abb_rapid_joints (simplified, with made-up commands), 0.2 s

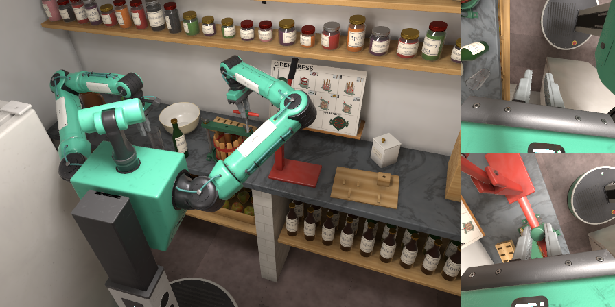R joints 126 40 -110 101 -67 99 -17, 548 -235 362, -5 -19 -98, -95 30 -1, 21. L joints 115 35 -72 130 127 -99 4, 318 101 400, 0 -2 -100, -99 14 0, 21. Torso joints 707. Base. Camera -681 -702 1341, 67 31 -67, 32 -94 -11
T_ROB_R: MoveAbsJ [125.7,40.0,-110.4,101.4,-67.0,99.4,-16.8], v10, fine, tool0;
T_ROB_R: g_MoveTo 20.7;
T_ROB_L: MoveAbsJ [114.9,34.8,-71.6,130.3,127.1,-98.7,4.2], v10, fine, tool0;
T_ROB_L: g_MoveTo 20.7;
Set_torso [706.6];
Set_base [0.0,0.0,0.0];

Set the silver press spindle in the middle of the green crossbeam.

T_ROB_R: MoveAbsJ [122.9,30.4,-109.5,93.3,-65.5,98.2,-14.4], v400, fine, tool0;
T_ROB_R: g_MoveTo 0.0;
T_ROB_L: MoveAbsJ [114.9,34.9,-71.5,130.4,127.1,-98.7,4.2], v10, fine, tool0;
Set_base [-0.1,0.0,0.0];
